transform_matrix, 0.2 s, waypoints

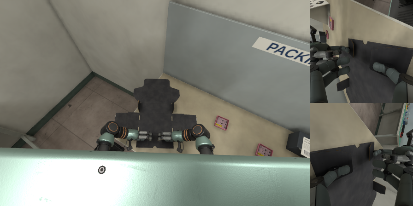R 290 -34 849, 0 76 -65, -1 65 76, 47, tips 0 -33 131, 12 31 131, -12 31 131. L 290 48 850, 0 -76 -65, 0 65 -76, 48, tips 0 34 131, 12 -31 131, -12 -31 131. Base. Head 2 62. Camera 115 2 1629, 47 1 -88, 3 -100 0
right matrix: -1.000 -0.005 0.000 0.290 -0.004 0.647 0.763 -0.034 -0.004 0.763 -0.647 0.849; gripper: 0.047; thumb: 0.000 -0.033 0.131; index: 0.012 0.031 0.131; middle: -0.012 0.031 0.131
left matrix: -1.000 0.001 -0.003 0.290 0.003 0.649 -0.761 0.048 0.001 -0.761 -0.649 0.850; gripper: 0.048; thumb: 0.000 0.034 0.131; index: 0.012 -0.031 0.131; middle: -0.012 -0.031 0.131
base: 0.000 0.000 0.000
head: 0.032 1.084

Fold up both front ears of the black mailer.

right matrix: -1.000 -0.003 -0.002 0.290 -0.003 0.624 0.781 -0.030 -0.001 0.781 -0.624 0.843; gripper: 0.046; thumb: 0.000 -0.033 0.132; index: 0.012 0.032 0.130
left matrix: -1.000 0.001 -0.001 0.291 0.002 0.626 -0.780 0.044 0.000 -0.780 -0.626 0.844; thumb: 0.000 0.033 0.131; index: 0.012 -0.032 0.130; middle: -0.012 -0.031 0.130
